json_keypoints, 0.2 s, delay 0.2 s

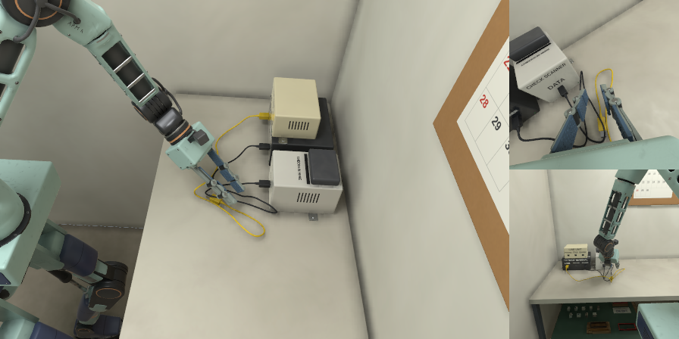R 514 152 936, 67 -31 -68, -43 -90 0, 32. Base. Camera 515 -447 1720, 5 65 -76, 100 0 7
{"arm": {"points": [434.4, 189.4, 1017.1, 525.4, 175.1, 935.9, 503.2, 128.1, 935.9]}, "base": [0.0, 0.0, 0.000]}

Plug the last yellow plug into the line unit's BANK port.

{"arm": {"points": [436.1, 188.6, 1013.0, 527.2, 174.1, 931.9, 504.9, 127.2, 931.9]}, "base": [0.2, 0.1, 0.000]}
